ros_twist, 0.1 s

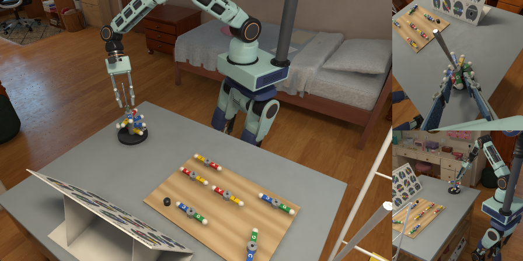R 598 -73 992, 14 52 -84, 97 -26 0, 36. Base. Camera 892 942 1641, -42 -66 -63, -84 55 -2

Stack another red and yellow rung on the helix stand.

twist: {linear: {x: -0.126, y: 0.051, z: 0.103}, angular: {x: -0.10, y: 0.01, z: -0.34}}
gripper: {position: 0.036}
cmd_vel: {linear: {x: 0.000, y: 0.000}, angular: {z: 0.00}}
